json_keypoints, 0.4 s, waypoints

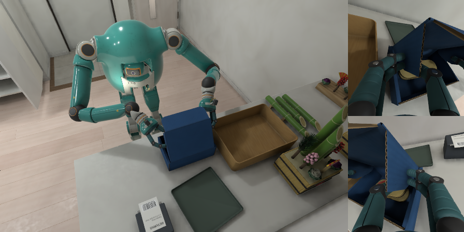R 615 27 122, 82 47 -33, 41 -88 -24, 1, tips 0 -8 146, 12 9 146, -12 9 146. L 595 242 129, 81 -36 -46, -22 -92 32, 0, tips 0 9 146, 12 -9 146, -12 -8 146. Base. Camera 1093 -94 897, -61 21 -76, 31 95 1
{"right": {"points": [516.5, -29.6, 161.2, 610.4, 36.1, 124.0, 618.9, 18.0, 119.1], "thumb": [0.0, -8.5, 145.6], "index": [11.5, 9.3, 145.5], "middle": [-11.5, 9.2, 145.7]}, "left": {"points": [497.5, 284.9, 184.3, 592.7, 233.0, 132.0, 597.2, 251.6, 125.6], "thumb": [0.0, 8.6, 146.0], "index": [11.5, -9.0, 145.7], "middle": [-11.5, -8.4, 145.8]}, "base": [0.0, 0.0, 0.000]}

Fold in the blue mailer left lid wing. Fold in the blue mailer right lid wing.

{"right": {"points": [516.1, -33.6, 154.1, 607.0, 37.7, 120.0, 616.6, 20.6, 115.9], "thumb": [0.0, 7.0, 137.2], "index": [11.5, -0.9, 142.1], "middle": [-11.5, -2.6, 141.5]}, "left": {"points": [496.1, 288.4, 176.5, 589.7, 231.5, 126.6, 595.6, 249.7, 120.8], "thumb": [0.0, -7.0, 138.0], "index": [11.5, 2.8, 141.9], "middle": [-11.5, 2.9, 141.4]}, "base": [0.1, -0.1, 0.000]}
